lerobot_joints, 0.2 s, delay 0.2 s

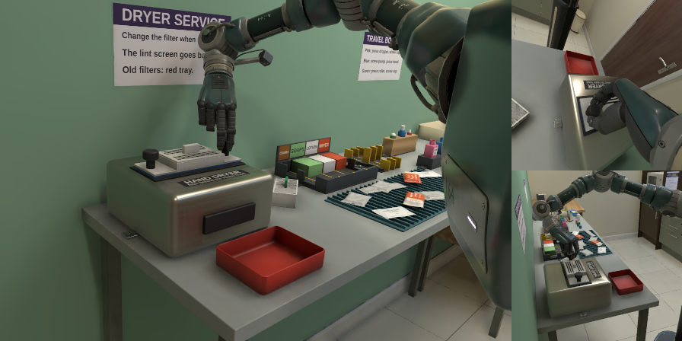R joints -46 121 13 65 -23 92 52, 442 -464 155, -3 0 -100, -29 96 1, 20, tips 16 28 124, 24 64 126, 6 61 125, -10 40 59, -21 40 54. Torso joints 706. Base. Camera 221 382 372, 17 -94 -30, -98 -20 8
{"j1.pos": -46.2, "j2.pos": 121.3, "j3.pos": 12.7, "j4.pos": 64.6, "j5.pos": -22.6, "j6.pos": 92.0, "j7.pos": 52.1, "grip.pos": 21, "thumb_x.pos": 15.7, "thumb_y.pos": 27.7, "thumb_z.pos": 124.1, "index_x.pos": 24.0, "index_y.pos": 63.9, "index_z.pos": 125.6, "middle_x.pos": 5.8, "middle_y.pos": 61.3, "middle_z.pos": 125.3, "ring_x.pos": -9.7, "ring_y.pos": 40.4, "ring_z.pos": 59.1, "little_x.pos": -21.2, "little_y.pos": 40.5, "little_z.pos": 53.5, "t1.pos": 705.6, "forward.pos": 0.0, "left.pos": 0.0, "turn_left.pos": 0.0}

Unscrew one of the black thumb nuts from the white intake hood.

{"j1.pos": -52.6, "j2.pos": 131.4, "j3.pos": 17.3, "j4.pos": 65.9, "j5.pos": -42.5, "j6.pos": 104.0, "j7.pos": 8.2, "grip.pos": 5, "thumb_x.pos": 16.6, "thumb_y.pos": 44.6, "thumb_z.pos": 119.1, "index_x.pos": 21.7, "index_y.pos": 52.1, "index_z.pos": 121.7, "middle_x.pos": 5.6, "middle_y.pos": 51.4, "middle_z.pos": 121.1, "ring_x.pos": -10.6, "ring_y.pos": 41.9, "ring_z.pos": 56.2, "little_x.pos": -21.2, "little_y.pos": 41.6, "little_z.pos": 50.9, "t1.pos": 705.7, "forward.pos": 0.0, "left.pos": 0.0, "turn_left.pos": 0.0}
